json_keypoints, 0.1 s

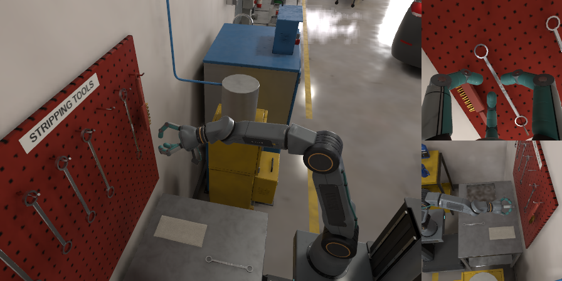R 751 -68 552, 94 14 -30, 19 52 83, 34, tips 0 -25 133, 22 13 133, -22 13 133. Camera 395 628 1233, 17 -73 -66, -97 -23 0
{"arm": {"points": [637.8, -84.6, 588.2, 745.6, -81.6, 529.0, 756.0, -53.4, 574.4], "thumb": [0.0, -25.3, 132.7], "index": [21.9, 12.8, 132.6], "middle": [-21.7, 12.5, 132.6]}}

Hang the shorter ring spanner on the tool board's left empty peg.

{"arm": {"points": [601.4, -68.3, 546.9, 697.3, -66.9, 469.7, 715.5, -38.0, 512.2], "thumb": [0.0, -25.9, 133.1], "index": [21.9, 13.0, 133.2], "middle": [-22.6, 12.9, 132.8]}}
